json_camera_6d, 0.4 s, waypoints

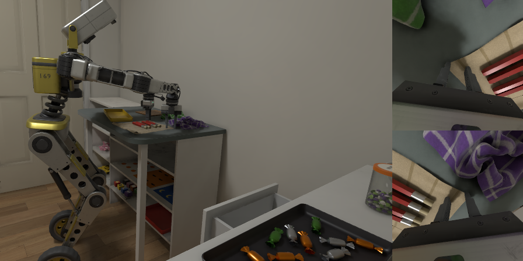R -142 -23 1495, -7 97 23, 100 6 6, 34. L -296 -70 1647, -7 97 23, -5 23 -97, 34. Base. Camera 1142, 7 -97 -23
{"right": {"position": [-0.142, -0.023, 1.495], "rotation": [-0.040, -0.234, 0.971, 0.997, 0.059, 0.055], "gripper": 0.034}, "left": {"position": [-0.296, -0.070, 1.647], "rotation": [0.996, 0.079, -0.030, -0.048, 0.227, -0.973], "gripper": 0.034}, "base": [0.000, 0.000, 0.000]}

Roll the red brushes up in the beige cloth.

{"right": {"position": [-0.144, -0.019, 1.496], "rotation": [-0.040, -0.233, 0.972, 0.997, 0.061, 0.055], "gripper": 0.019}, "left": {"position": [-0.296, -0.066, 1.646], "rotation": [0.996, 0.084, -0.039, -0.057, 0.225, -0.973], "gripper": 0.019}, "base": [0.000, 0.000, -0.001]}
